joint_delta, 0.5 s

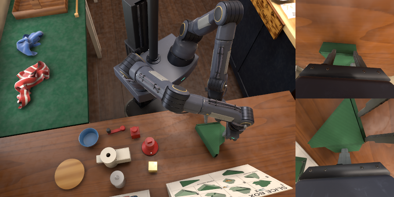R joints -7 71 32 59 -52 77 6, 570 -4 58, -7 -5 -100, -64 77 0, 0. L joints -33 46 -12 112 -49 7 39, 474 1 58, 37 -23 -90, 52 86 0, 56. Torso joints 530. Base. Camera 669 -533 1116, -42 28 -86, 60 80 -3

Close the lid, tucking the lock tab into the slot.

R515496491539493467513501 L514509511494500505493501 T499 B500500500
